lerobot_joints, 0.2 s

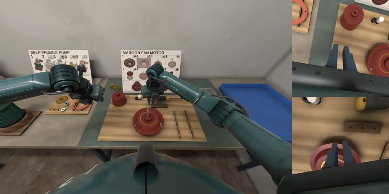R joints 62 12 -62 78 -124 98 40, 519 -28 892, 7 6 -100, 27 -96 -3, 13. L joints 83 61 -84 128 -118 80 67, 450 222 986, 47 -1 -88, -2 -100 0, 13. Torso joints 405. Base. Head 0 45. Camera 111 0 1336, 71 0 -70, 0 -100 0
{"right_j1.pos": 61.6, "right_j2.pos": 11.7, "right_j3.pos": -62.2, "right_j4.pos": 78.3, "right_j5.pos": -124.1, "right_j6.pos": 98.0, "right_j7.pos": 40.0, "right_grip.pos": 12, "left_j1.pos": 83.1, "left_j2.pos": 61.5, "left_j3.pos": -84.3, "left_j4.pos": 128.2, "left_j5.pos": -118.2, "left_j6.pos": 80.2, "left_j7.pos": 66.9, "left_grip.pos": 11, "t1.pos": 405.2, "forward.pos": 0.0, "left.pos": 0.0, "turn_left.pos": 0.0, "pan.pos": 0.1, "tilt.pos": 44.6}

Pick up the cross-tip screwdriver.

{"right_j1.pos": 61.5, "right_j2.pos": 15.2, "right_j3.pos": -61.8, "right_j4.pos": 79.0, "right_j5.pos": -122.1, "right_j6.pos": 93.8, "right_j7.pos": 28.7, "right_grip.pos": 12, "left_j1.pos": 83.1, "left_j2.pos": 61.4, "left_j3.pos": -84.3, "left_j4.pos": 128.2, "left_j5.pos": -118.2, "left_j6.pos": 80.3, "left_j7.pos": 66.9, "left_grip.pos": 11, "t1.pos": 405.2, "forward.pos": -0.1, "left.pos": 0.0, "turn_left.pos": 0.0, "pan.pos": 0.0, "tilt.pos": 44.6}
